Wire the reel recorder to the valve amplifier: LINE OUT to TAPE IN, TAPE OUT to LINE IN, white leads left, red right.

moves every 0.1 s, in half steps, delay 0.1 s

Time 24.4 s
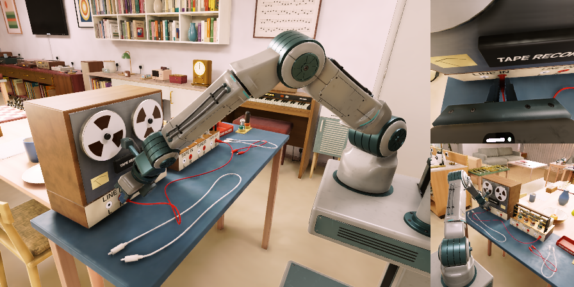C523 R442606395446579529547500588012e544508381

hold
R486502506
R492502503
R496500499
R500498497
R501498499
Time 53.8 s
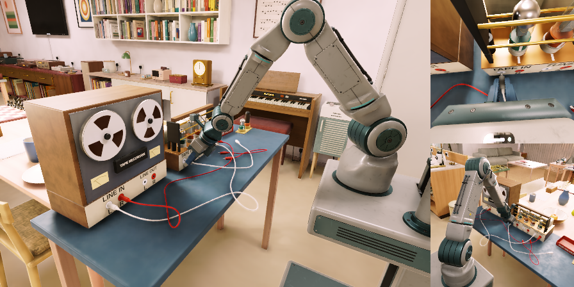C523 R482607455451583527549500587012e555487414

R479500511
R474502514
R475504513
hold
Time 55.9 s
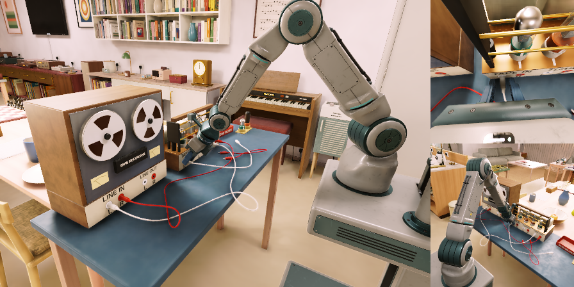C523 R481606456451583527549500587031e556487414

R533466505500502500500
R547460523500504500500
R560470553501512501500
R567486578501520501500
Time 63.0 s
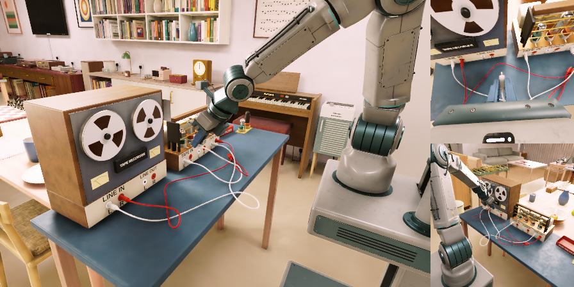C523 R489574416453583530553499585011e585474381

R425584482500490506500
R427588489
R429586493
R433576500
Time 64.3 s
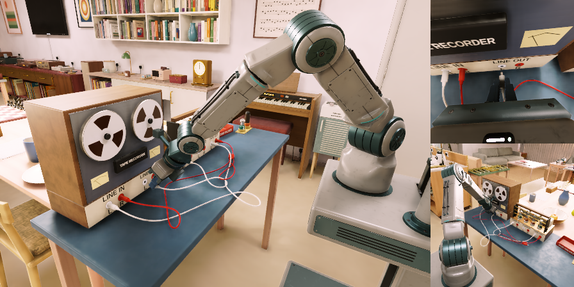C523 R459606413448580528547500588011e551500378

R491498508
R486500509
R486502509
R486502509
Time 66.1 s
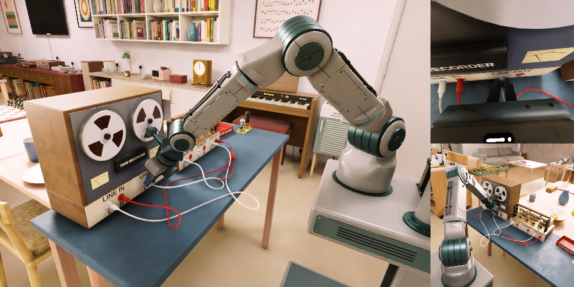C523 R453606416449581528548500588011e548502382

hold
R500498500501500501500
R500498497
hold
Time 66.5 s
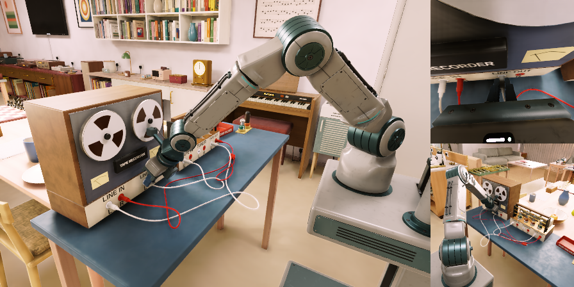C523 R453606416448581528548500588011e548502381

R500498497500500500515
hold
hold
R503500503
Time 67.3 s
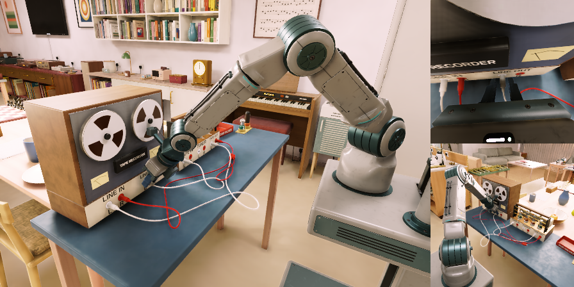C523 R454605415448581528548500588026e550500381

R546464506500516500500
R550476513500526500500
R547490520500534500500
R541498526500538500500
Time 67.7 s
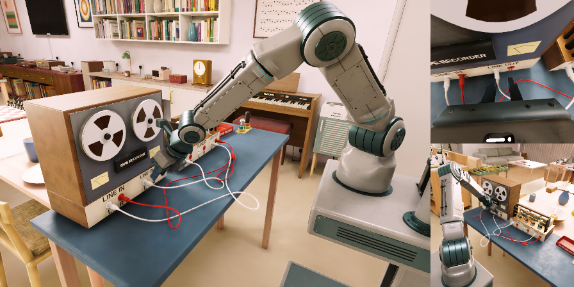C523 R464599417452581535559500581026e557497373

R540500527500540500500
R540500527500540500500
R540502527501538499500
R538502526500538500500
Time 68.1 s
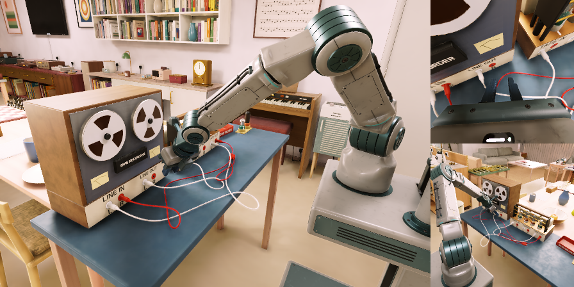C523 R472599423463581546579501561026e558501365

R540504525499538499500
R541504526499538499500
R541504526500538500500
R540504525500540500500
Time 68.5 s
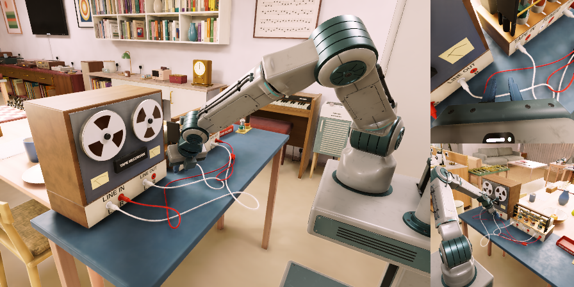C523 R480600428478581554593501537026e558506360

R540504525500540500500
R538504526499538499500
R540506525499538499500
R540504525500538500500
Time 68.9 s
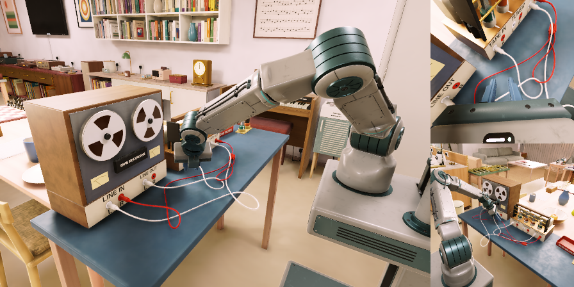C523 R487600432492581557599501513026e557509359

R541506523500538500500
R541504523500538500500
R541504523499538499500
R541504523499538499500
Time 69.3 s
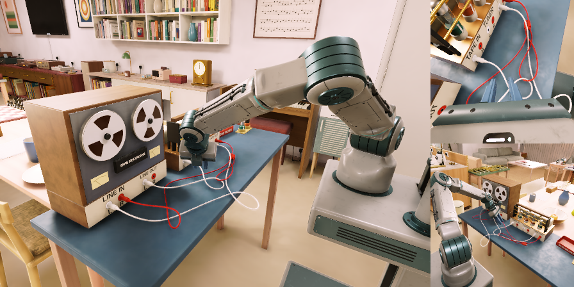C523 R497602438510582557598501482026e553513359

R541504523500538500500
R544506526500534500500
R547506528500528500500
R543504527500518500500
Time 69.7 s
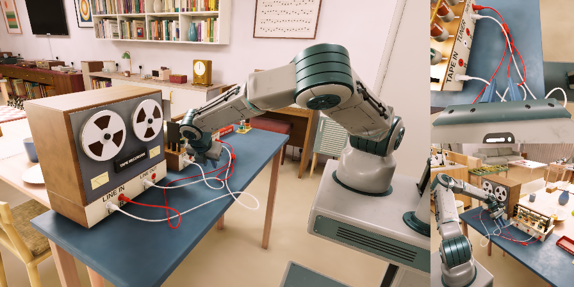C523 R505603443524582552591500458026e551515361

R532502521
R518502510
hold
hold
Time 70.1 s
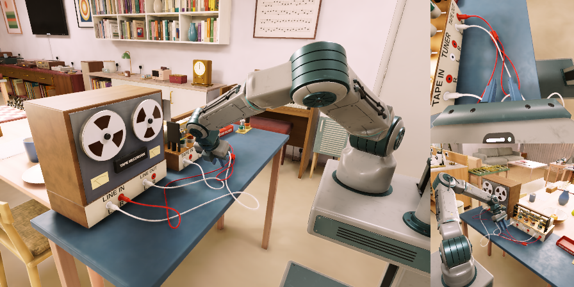C523 R511603446527582551588500453026e551514362

hold
R500508506
R502518510
R504530517499502499500
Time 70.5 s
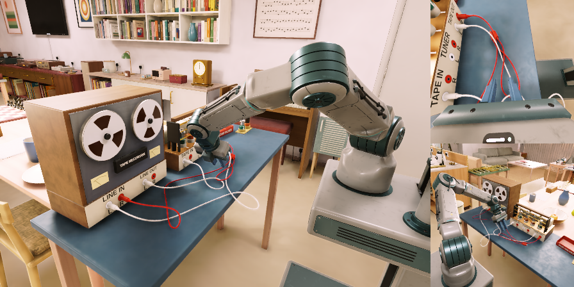C523 R511605447527582551588500453026e550515362

R505538518
R502540515
R502534510499500501500
R502526504
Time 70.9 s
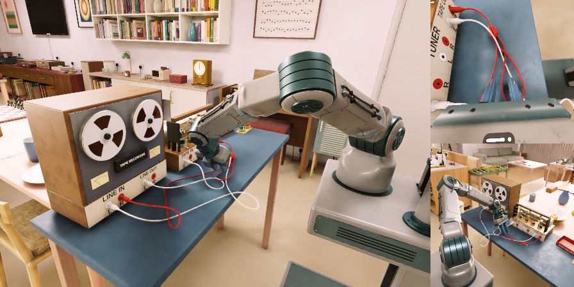C523 R512612450528582550588499452026e546518365

R503518503
R500510500
hold
hold
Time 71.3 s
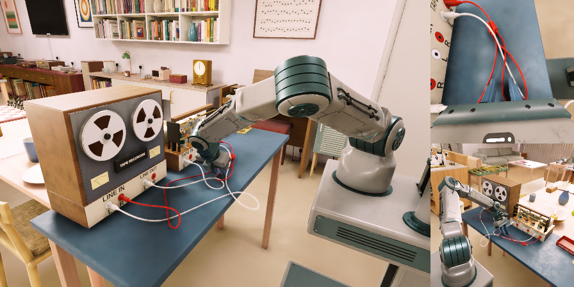C523 R512615450527582550588500453026e545520365

hold
R500500500500500500474
hold
hold
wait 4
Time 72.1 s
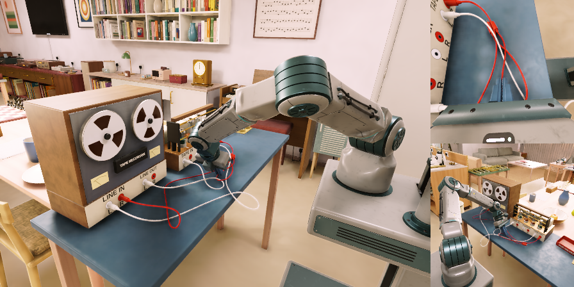C523 R512615450527582550588500452002e545520365

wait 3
R507492507
R515484513500498500500
R526478525500492500500
R533478532500486500500
R542484540500482500500
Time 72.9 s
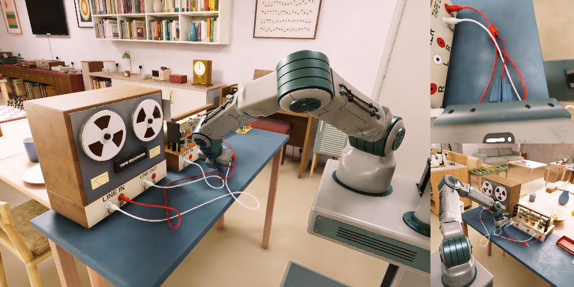C523 R515612454525582551590500456002e547515367

R545492543500480500500
R544498544500480500500
R544502544501482499500
R545504543501482499500
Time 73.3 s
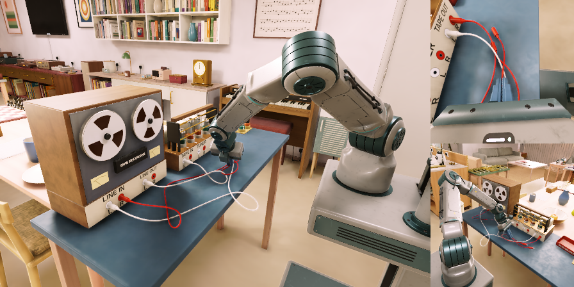C523 R524611463518583554595500469001e548508372

R544508541500480500500
R544508541500482500500
R542508540500484500500
R534506531501488501500
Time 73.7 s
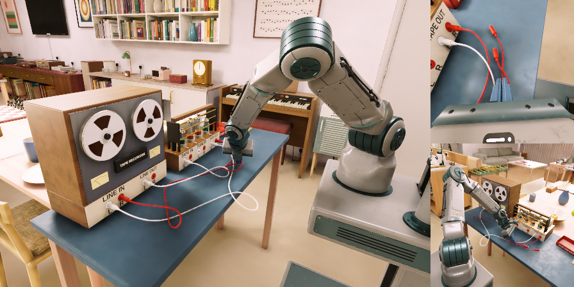C523 R533612472511582556598499481001e548502381

R525506523
R513504512
hold
hold
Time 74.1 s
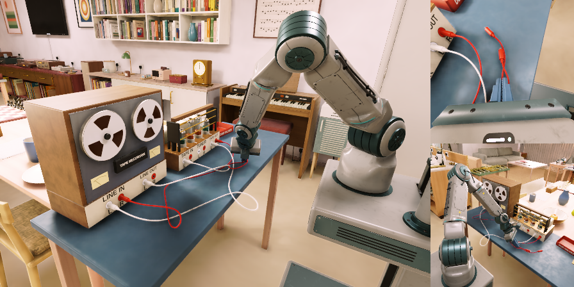C523 R538613476508582557599500485001e548500385

hold
hold
hold
hold
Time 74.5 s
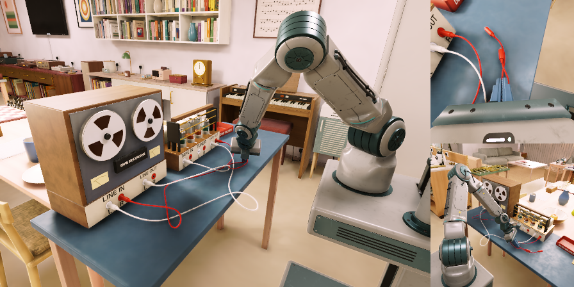C523 R538613475508582557599500485001e548500385

hold
hold
R501506501
R501510501
R501510501
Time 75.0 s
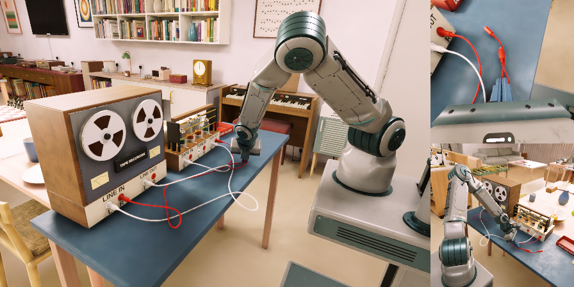C523 R538614475508582557599500485001e548501385

hold
hold
hold
hold
R505500512499500499512
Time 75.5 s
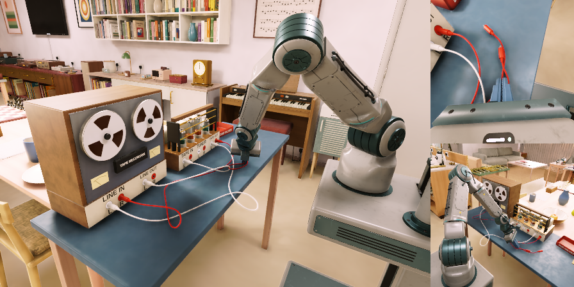C523 R538615476508582557599500485001e547501386

R513500528
R521500546
R529498555
R529494561
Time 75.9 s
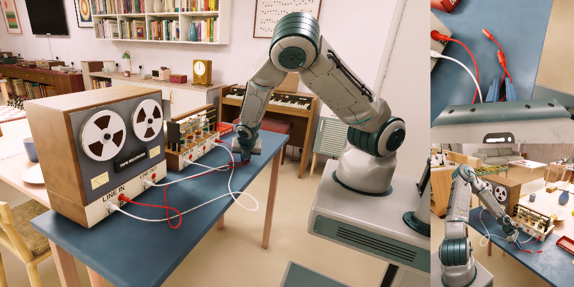C523 R541615482509582556599500485013e546499395

R526488561500502500500
R520472558500508500500
R513458554503512500500
R507450549503512500500
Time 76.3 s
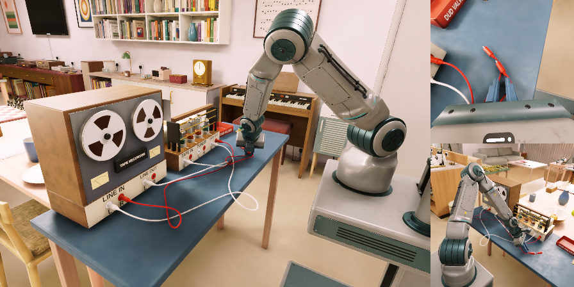C523 R545611494510583556598500481013e547496404

R502450542500510500500
R502458534500508500500
R501470525500506500500
R499484513
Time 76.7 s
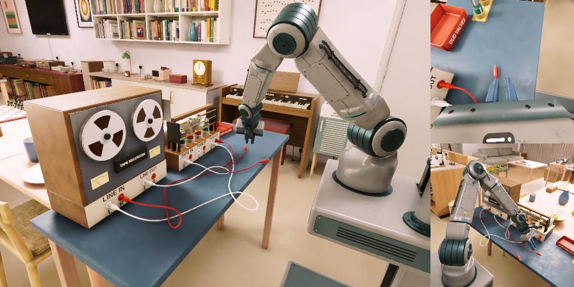C523 R546602502514582555597500475013e549494407

hold
hold
R500500500
R499502501500500500517
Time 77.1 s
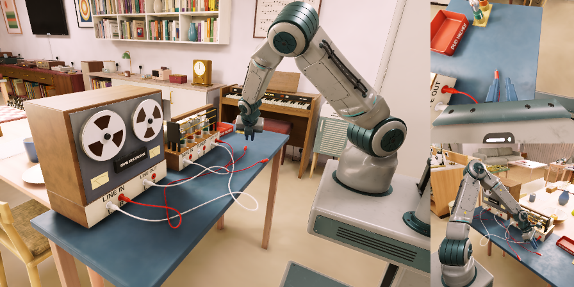C523 R546600503515582555597500474013e549493407

R495508509
R488518519500498500500
R485536529499496501500
R485550532497494500500
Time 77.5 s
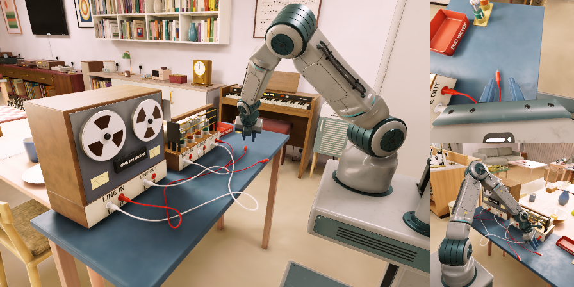C523 R544603506514582555597500475030e547496411

R492552525497496500500
R498544514
R502532507
R503522505
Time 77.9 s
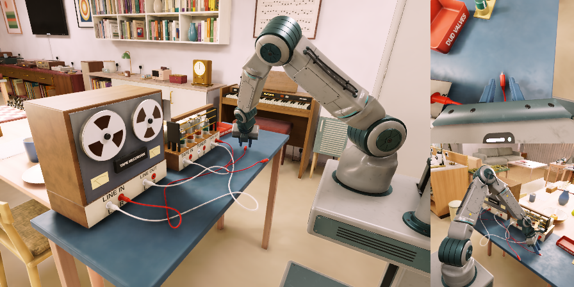C523 R543612510513583554597500477030e544500418

R500512503
hold
R500500500
hold
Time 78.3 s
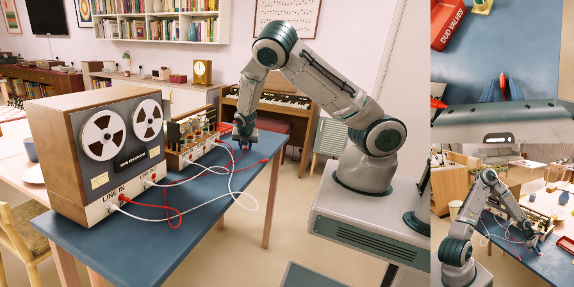C523 R543615511513583554597500477030e542502420

R500500500500500500470
hold
hold
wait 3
R500486497
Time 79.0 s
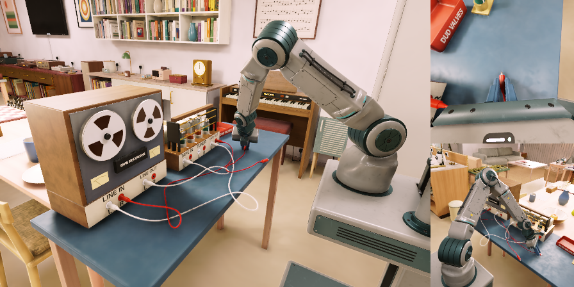C523 R543615511513583554597500477012e542502420

R498468493
R493444483
R487430472500498500500
R467432450500490500500
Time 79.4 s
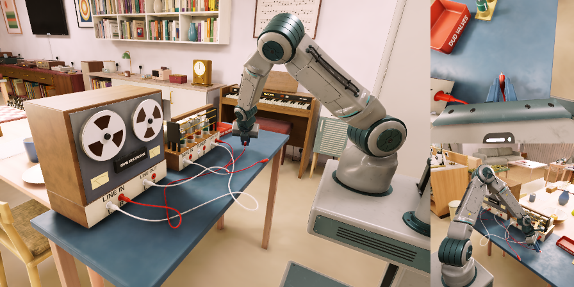C523 R542607509512583554597500477012e545498416

R449446428500480500500
R440464420500470500500
R439476421500462500500
R439486424500460500500
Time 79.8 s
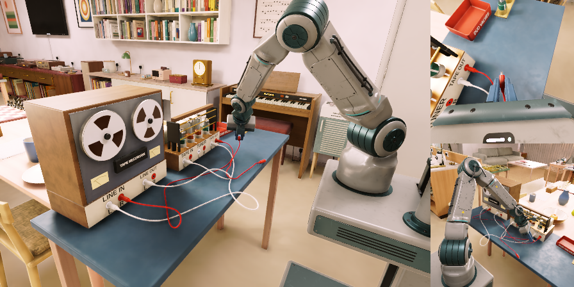C523 R532597494503583555600500494012e553490402

R436490422500460500500
R436494422500460500500
R436496424500460500500
R436500424500460500500
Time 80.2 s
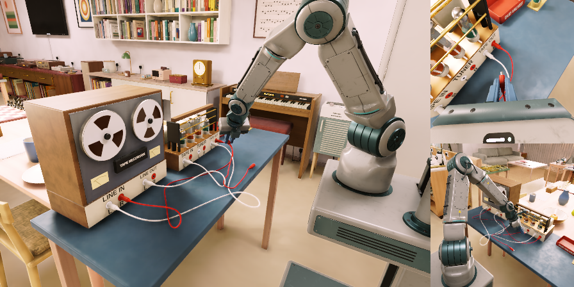C523 R517595476485583554596500526012e561485392

R435502423500462500500
R433504422500460500500
R435506423499460501500
R435508423499460501500
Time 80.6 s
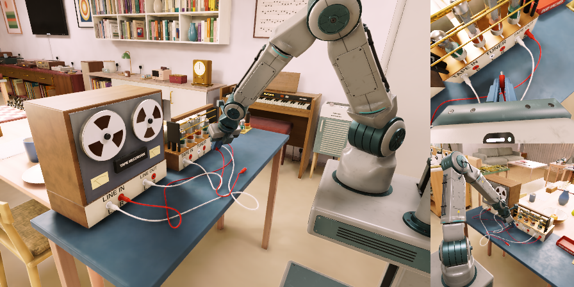C523 R504596460471583548585500552012e564484389

R437508423500462500500
R436510422500460500500
R436512422500460500500
R435512423499460501500
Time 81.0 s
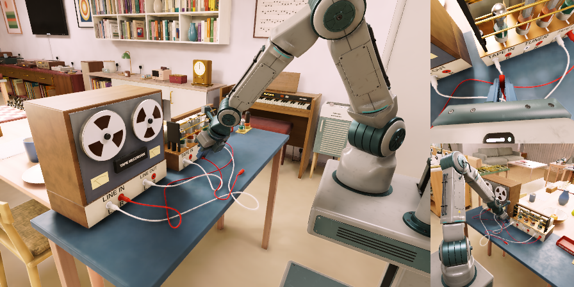C523 R492597446460583539570500572012e564484389

R432514420499462501500
R427516419500470500500
R423520421499480499500
R425524434500488500500
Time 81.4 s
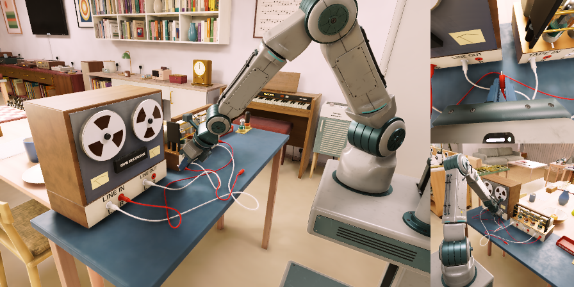C523 R475601427452583528549500587012e559488389

R432526459499496501500
R450524485
R466520505
R485512508
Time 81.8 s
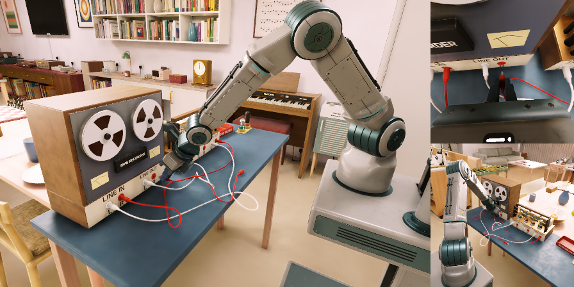C523 R464606422451583526548500588012e552495387

hold
hold
hold
R493498505
R491496508
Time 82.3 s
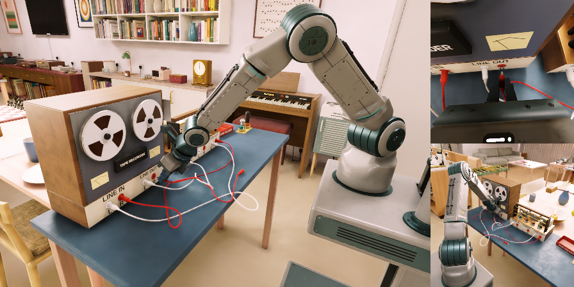C523 R463607423451583526548500588012e551496388

R486498509
R486500509
R486504509
R486502506
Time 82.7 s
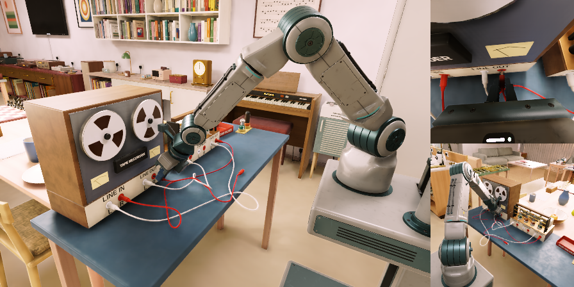C523 R461606424451583526548500588012e549497390

R485502508
R481502510
R478502513
R475502513
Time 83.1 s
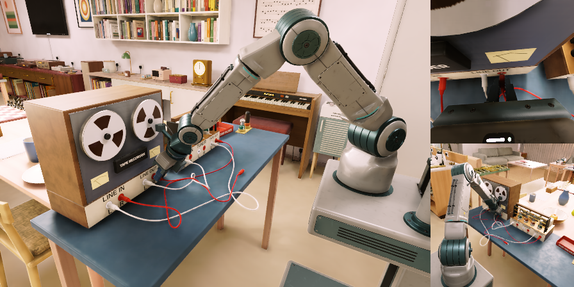C523 R460607425452584526548500588012e548498391

R475502513
hold
hold
R486502506
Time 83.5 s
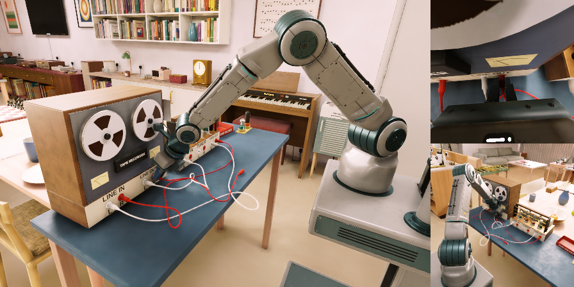C523 R459607425452584526548500588012e548498392

R492500503
R496500502
R500498497
hold
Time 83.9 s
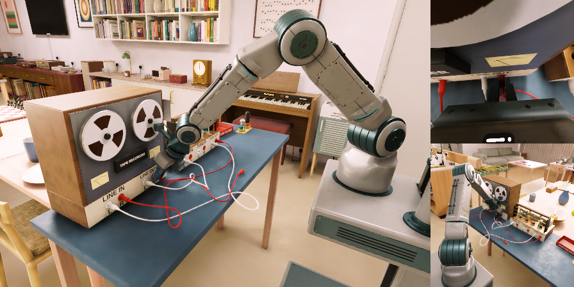C523 R459607425452583526548500588012e548498392

hold
R500498500501500501519
R500498497
hold
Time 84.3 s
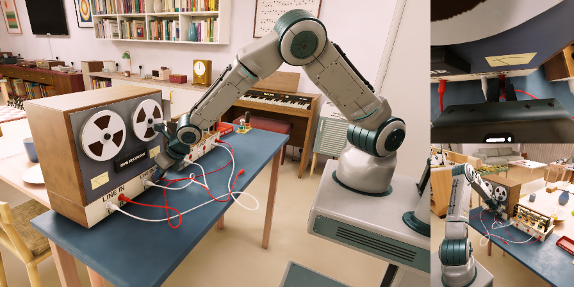C523 R459607425451583527548500588014e548498391

hold
R501498501
R508488500
R517474496
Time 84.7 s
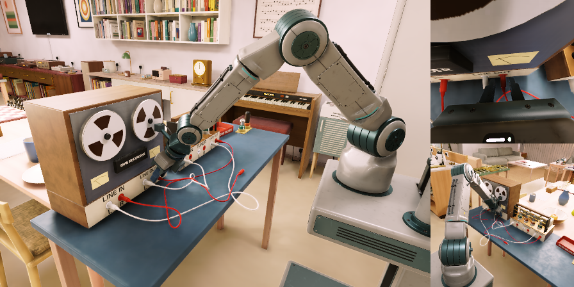C523 R459606425451583527548500588031e549497390

R535462497500506500500
R552456501500514500500
R560464511500526500500
R556478521500534500500
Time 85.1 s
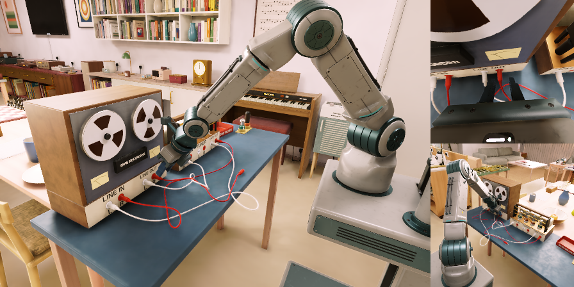C523 R465599425452583529552500586031e555492387

R551488524500540500500
R550492525500540500500
R550494525500540500500
R550498525500540500500e509512465
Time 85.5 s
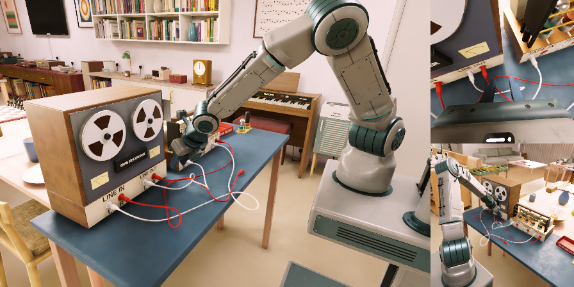C523 R478596430462583541574501567031e561492375

R548500524501540499500
R549498523501540499500
R549500523500540500500
R552502522500540500500
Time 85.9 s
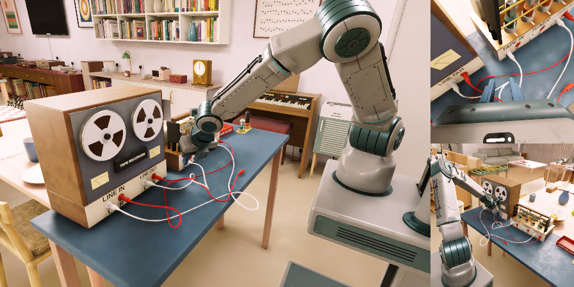C523 R488595434476583551590500543031e563495368

R552502522500540500500
R552502520500540500500
R551504521500540500500
R551506521499540499500
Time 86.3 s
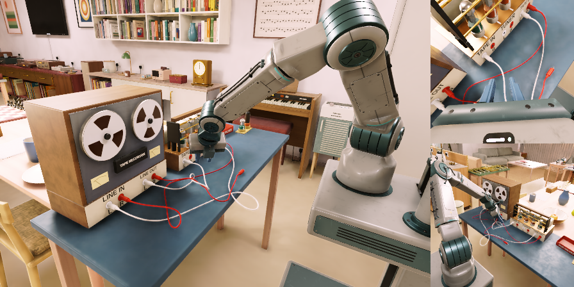C523 R498596438489583555598501519031e563497365

R552506520500540497500
R552506517501540499500
R552508517500540500500
R552508517500540500500
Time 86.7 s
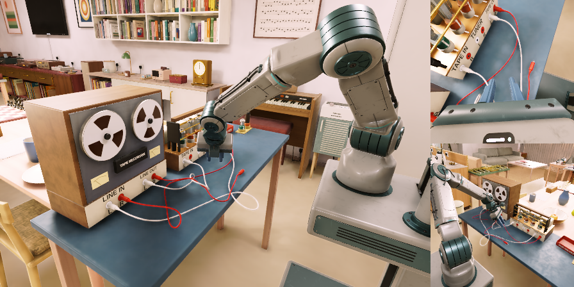C523 R510597442508583555599500486031e561501362

R552506520500540500500
R553508515500538500500
R559508518500534500500
R564508522500528500500
